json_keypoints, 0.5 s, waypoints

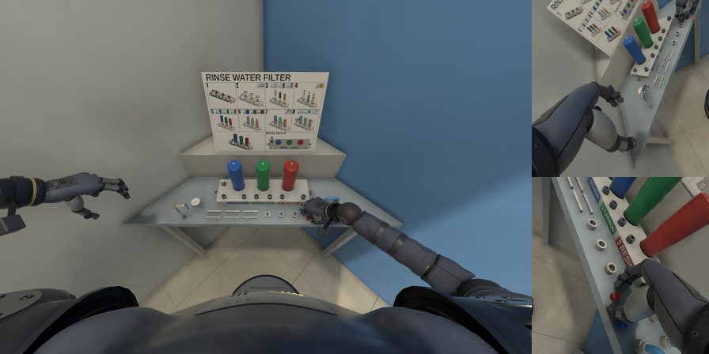R 417 -185 18, 0 0 -100, 77 64 0, 31, tips 15 24 124, 24 70 125, 6 70 125, -10 40 66, -21 39 60. L 347 443 282, 1 0 -100, -79 62 0, 68, tips 15 -5 124, 24 -89 126, 6 -88 125, -10 -40 66, -22 -39 60. Base. Head 0 55. Camera 122 0 738, 57 0 -82, 0 -100 0
{"right": {"points": [417.5, -184.7, 138.4, 397.8, -201.5, 18.5, 436.6, -169.0, 18.3], "thumb": [15.3, 24.1, 124.5], "index": [23.6, 69.8, 125.4], "middle": [6.1, 69.8, 125.2], "ring": [-9.7, 40.1, 66.3], "little": [-21.3, 39.5, 59.9]}, "left": {"points": [346.3, 442.2, 402.4, 312.3, 469.9, 282.2, 381.7, 415.3, 282.5], "thumb": [15.1, -5.1, 124.5], "index": [23.8, -88.5, 125.6], "middle": [5.9, -88.3, 125.0], "ring": [-9.5, -39.9, 65.7], "little": [-21.6, -39.2, 59.5]}, "base": [0.0, 0.0, 0.000], "head": [-0.001, 0.960]}

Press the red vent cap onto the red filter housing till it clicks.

{"right": {"points": [417.5, -185.5, 138.7, 403.9, -195.9, 18.6, 430.7, -174.2, 18.7], "thumb": [15.4, 32.4, 124.5], "index": [23.6, 60.9, 125.5], "middle": [6.1, 61.0, 125.2], "ring": [-9.6, 40.2, 65.4], "little": [-21.6, 39.5, 59.6]}, "left": {"points": [346.7, 442.0, 402.6, 312.3, 469.8, 282.5, 382.4, 414.6, 282.7], "index": [24.5, -88.4, 125.5], "middle": [5.9, -88.8, 125.0], "ring": [-9.7, -39.2, 64.4], "little": [-21.2, -39.1, 58.7]}, "base": [0.1, 0.0, 0.001]}
